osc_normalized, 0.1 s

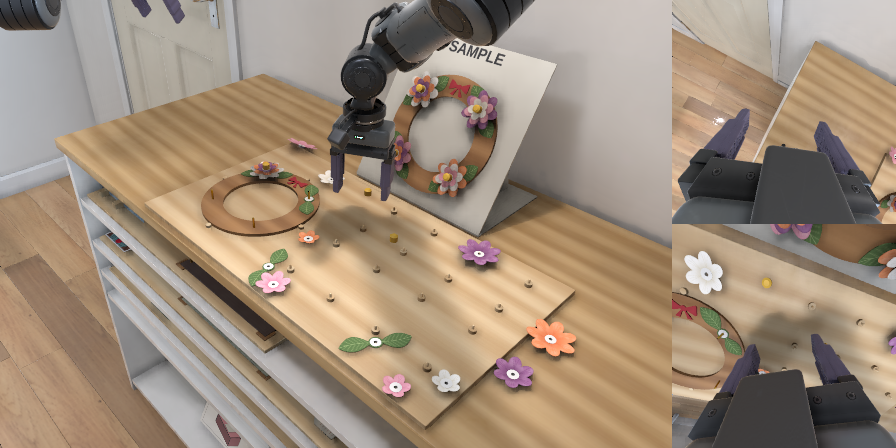R 256 -286 75, 0 0 -100, 20 -98 0, 75. L 508 380 222, 45 0 -89, 0 -100 0, 94. Base. Camera -539 -684 612, 72 40 -57, 49 -87 0

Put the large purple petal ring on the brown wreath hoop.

[-0.001, -0.139, 0.001, 0.000, 0.000, -0.068, -0.59, 0.000, 0.000, 0.000, 0.000, 0.000, 0.000, -1.00, 0.000, 0.000, 0.000]
